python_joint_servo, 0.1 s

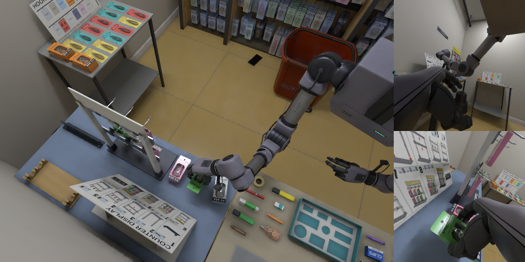R joints 26 -3 88 -37 -92 70, 577 -347 82, 19 2 -98, 26 -97 3, 50, tips 15 14 124, 23 79 125, 5 79 125, -12 43 56, -28 40 51. L joints -60 14 138 100 -60 -56, 80 38 53, -16 -87 -47, -76 41 -50, 63, tips 15 -8 124, 24 -86 126, 5 -86 125, -11 -40 66, -27 -38 59. Torso joints 428. Base. Camera 799 -138 1072, -35 -33 -88, -69 73 -1
right.servo_j([0.461, -0.054, 1.532, -0.653, -1.611, 1.230])
right.gripper.move(0.050)
right.move_thumb(0.015, 0.014, 0.124)
right.move_index(0.023, 0.079, 0.125)
right.move_middle(0.005, 0.079, 0.125)
right.move_ring(-0.012, 0.043, 0.056)
right.move_little(-0.028, 0.040, 0.051)
left.servo_j([-1.050, 0.238, 2.411, 1.739, -1.053, -0.969])
left.gripper.move(0.063)
left.move_thumb(0.015, -0.008, 0.124)
left.move_index(0.024, -0.086, 0.126)
left.move_middle(0.005, -0.086, 0.125)
left.move_ring(-0.011, -0.040, 0.066)
left.move_little(-0.027, -0.038, 0.059)
torso.move(0.428)
base.move(0.000, 0.000, 0.000)

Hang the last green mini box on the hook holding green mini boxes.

right.servo_j([0.418, -0.029, 1.649, -0.619, -1.556, 1.284])
right.gripper.move(0.036)
right.move_thumb(0.016, 0.028, 0.123)
right.move_index(0.022, 0.072, 0.124)
right.move_middle(0.005, 0.072, 0.124)
right.move_little(-0.027, 0.039, 0.051)
left.move_index(0.024, -0.085, 0.126)
left.move_ring(-0.012, -0.040, 0.066)
